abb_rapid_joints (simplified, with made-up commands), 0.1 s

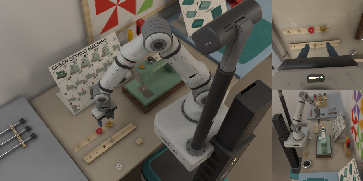R joints -58 30 120 -1 30 54, 297 381 912, 0 -1 -100, 8 -100 1, 60. Torso joints 542. Base. Camera -357 694 2079, 49 -37 -79, -60 -80 0
MoveAbsJ [-58.2,30.3,119.9,-0.5,30.4,54.4], v10, fine, tool0;
g_MoveTo 59.8;
Set_torso [541.8];
Set_base [0.0,0.0,0.0];

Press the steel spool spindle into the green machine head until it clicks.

MoveAbsJ [-60.1,32.1,118.7,0.2,29.5,55.6], v150, fine, tool0;
Set_base [0.1,0.0,0.0];
